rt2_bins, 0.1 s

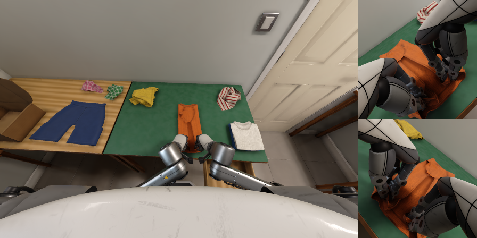R 376 -112 819, 0 11 -99, 96 28 3, 0, tips 17 41 135, 26 54 136, 5 58 135, -11 52 131. L 375 -30 818, 0 -11 -99, -96 27 -3, 0, tips 18 -45 135, 26 -55 136, 5 -57 134, -11 -51 131. Base. Head 0 56. Camera 122 -1 1498, 56 0 -83, 0 -100 0

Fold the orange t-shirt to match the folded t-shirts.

0 131 128 131 128 130 128 255 128 128 128 128 128 128 128 128 128 128 128 128 131 128 131 128 131 130 255 128 128 128 128 128 128 128 128 128 128 128 128 128 128 128 128 128
